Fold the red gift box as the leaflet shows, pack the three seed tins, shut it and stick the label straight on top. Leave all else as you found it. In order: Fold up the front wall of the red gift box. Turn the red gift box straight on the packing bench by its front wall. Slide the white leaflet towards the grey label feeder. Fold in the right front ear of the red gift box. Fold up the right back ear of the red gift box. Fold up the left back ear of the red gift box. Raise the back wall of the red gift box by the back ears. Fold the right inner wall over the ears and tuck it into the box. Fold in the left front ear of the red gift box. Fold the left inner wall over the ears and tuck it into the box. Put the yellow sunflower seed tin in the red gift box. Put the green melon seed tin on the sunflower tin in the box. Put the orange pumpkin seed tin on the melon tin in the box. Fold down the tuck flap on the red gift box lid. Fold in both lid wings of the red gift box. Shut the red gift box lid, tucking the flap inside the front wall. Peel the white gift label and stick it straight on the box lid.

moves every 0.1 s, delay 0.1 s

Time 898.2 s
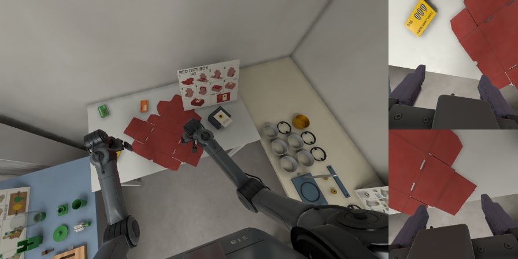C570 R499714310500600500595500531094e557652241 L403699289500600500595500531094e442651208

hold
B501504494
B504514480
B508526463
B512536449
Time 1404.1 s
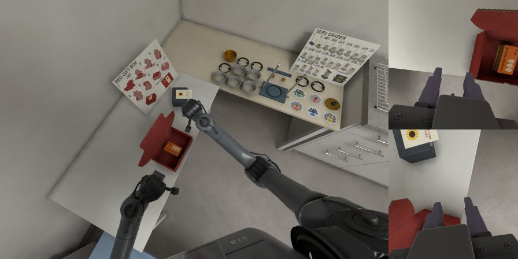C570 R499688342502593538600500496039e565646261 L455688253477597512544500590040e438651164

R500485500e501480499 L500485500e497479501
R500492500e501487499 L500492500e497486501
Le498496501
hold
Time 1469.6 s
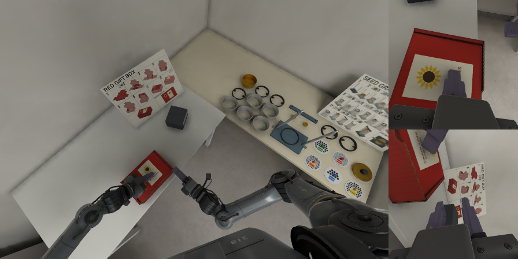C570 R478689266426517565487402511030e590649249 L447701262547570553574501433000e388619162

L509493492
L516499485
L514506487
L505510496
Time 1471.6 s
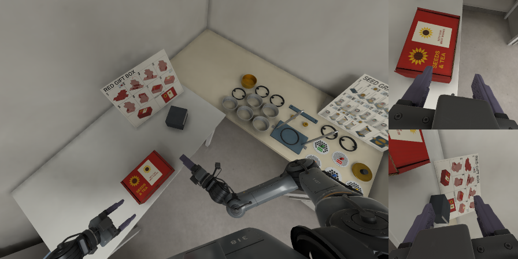C570 R489679278427518565487402512070e602641258 L431680223547571552574501433070e369562173

hold
hold
hold
hold
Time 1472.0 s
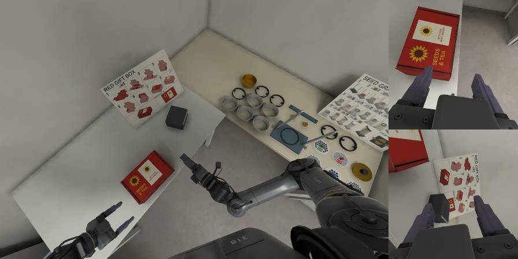C570 R489679278426518565487402512070e603640259 L431679222547571553574501433070e369560174

hold
hold
hold
hold
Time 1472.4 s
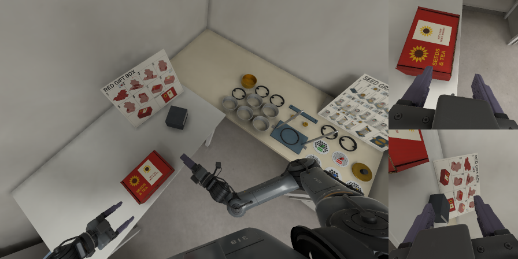C570 R489679278426518565487402512070e603640259 L431679222547571553574501433070e369561174

done
